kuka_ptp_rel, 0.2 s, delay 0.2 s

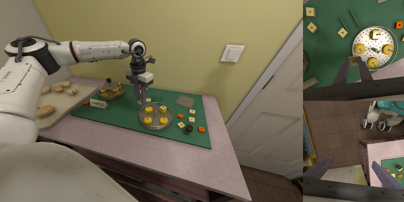R joints 147 52 -121 98 -55 103 -140, 400 -300 262, 0 0 -100, 0 100 0, 128. L joints 113 56 -108 96 -78 89 33, 481 319 86, 1 1 -100, -9 -100 -1, 29. Torso joints 366. Base. Head 32 39. Camera 143 45 432, 66 41 -63, 52 -85 0

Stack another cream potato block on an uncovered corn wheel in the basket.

R: PTP_REL {A1 -0.07, A2 -0.12, A3 0.00, A4 -0.10, A5 0.02, A6 -0.03, A7 -0.01}
L: PTP_REL {A1 0.12, A2 -1.21, A3 1.24, A4 4.19, A5 0.80, A6 -0.24, A7 2.09}
L: GRIP(25.1)
